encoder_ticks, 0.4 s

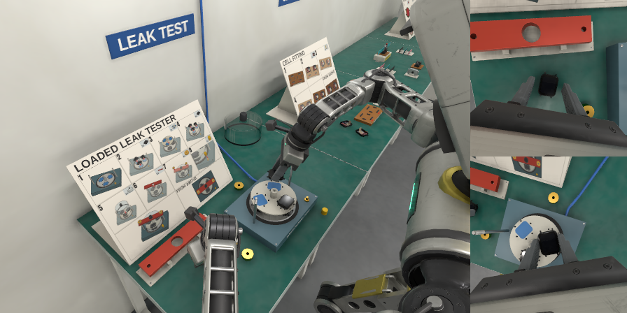R joints 89 50 -91 124 -108 77 54, 423 -143 124, 32 12 -94, 37 -93 1, 37. L joints 52 43 -63 109 -126 81 31, 471 148 32, 31 -15 -94, -45 -89 0, 55. Torso joints 377. Base. Camera 208 467 708, 39 -66 -64, -86 -52 1
3061,2622,1011,3457,822,2922,2659,37,2642,2535,1336,3285,616,2967,2402,55,377,0,0,2048

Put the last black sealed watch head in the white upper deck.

3035,2622,997,3453,789,2903,2661,27,2627,2531,1328,3278,597,2952,2409,55,377,0,0,2048
